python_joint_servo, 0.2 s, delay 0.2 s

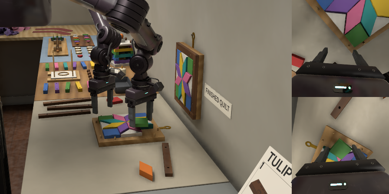R joints 67 24 -105 85 -64 -19 25, 422 -83 73, 0 0 -100, -82 -57 0, 76. L joints 64 37 -114 105 -56 -30 -72, 313 134 51, 0 0 -100, -71 -70 0, 83. Torso joints 891. Base. Camera 151 -1359 600, 21 92 -32, 98 -22 1
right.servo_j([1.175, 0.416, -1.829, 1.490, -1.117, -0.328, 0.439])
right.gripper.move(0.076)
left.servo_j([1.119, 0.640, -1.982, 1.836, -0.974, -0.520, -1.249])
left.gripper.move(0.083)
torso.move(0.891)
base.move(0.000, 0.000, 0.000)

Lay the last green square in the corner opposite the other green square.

right.servo_j([1.199, 0.328, -1.860, 1.319, -1.082, -0.250, 0.194])
right.gripper.move(0.071)
left.servo_j([1.114, 0.725, -1.958, 1.963, -1.019, -0.576, -1.064])
left.gripper.move(0.043)
